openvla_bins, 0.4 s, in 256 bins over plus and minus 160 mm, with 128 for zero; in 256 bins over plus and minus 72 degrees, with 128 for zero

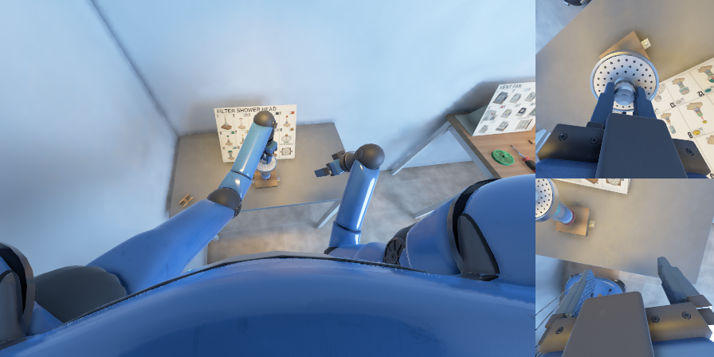R 245 -41 742, -20 9 98, 89 -40 22, 94. L -11 -93 844, 0 48 87, -80 -53 29, 31. Base. Camera 905, 0 -48 -88

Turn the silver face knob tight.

128 128 128 128 128 128 255 128 128 128 128 154 176 56 128 128 128
